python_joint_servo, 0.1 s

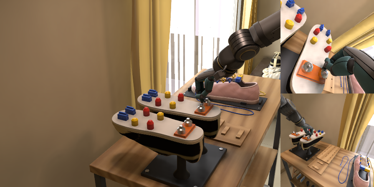R joints -3 3 10 121 -42 29 66, 488 55 178, 2 2 -100, 94 -33 1, 0, tips 23 58 89, 14 46 104, 5 38 53. Torso joints 583. Base. Camera 168 876 612, 50 -76 -42, -85 -53 -6
arm.servo_j([-0.056, 0.059, 0.177, 2.110, -0.729, 0.500, 1.146])
arm.gripper.move(0.000)
arm.move_thumb(0.023, 0.058, 0.089)
arm.move_index(0.014, 0.046, 0.104)
arm.move_middle(0.005, 0.038, 0.053)
torso.move(0.583)
base.move(0.000, 0.000, 0.000)

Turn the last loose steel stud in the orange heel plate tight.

arm.servo_j([-0.056, 0.054, 0.177, 2.113, -0.724, 0.503, 1.141])
arm.move_thumb(0.017, 0.059, 0.089)
arm.move_index(0.022, 0.012, 0.079)
